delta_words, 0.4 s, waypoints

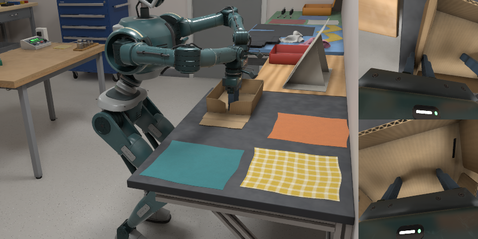R 204 563 1557, 1 100 0, -33 0 -94, 89. L 254 538 1740, -2 100 -4, -35 -4 -94, 18. Base. Camera 1358, -1 37 93, 100 4 0

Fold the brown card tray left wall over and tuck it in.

R down 2 near 1 tipaway 0 open 1 L right 1 up 1 away 2 tipnear 4 tipleft 2 close 11 B500500500
